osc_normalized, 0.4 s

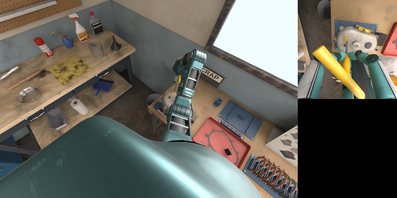R 554 278 291, 0 0 -100, -39 -92 1, 7, tips 0 -13 150, 9 5 149, -10 6 150. Base. Camera 78 49 889, 36 37 -86, 72 -69 0

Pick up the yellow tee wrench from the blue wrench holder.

[-0.099, 0.327, -0.017, -0.005, -0.008, 0.249, 0.63, 0.000, 0.000, -0.006, 0.000, 0.000, 0.000, 0.000, 0.000, -0.006, 0.000, 0.000, 0.000]
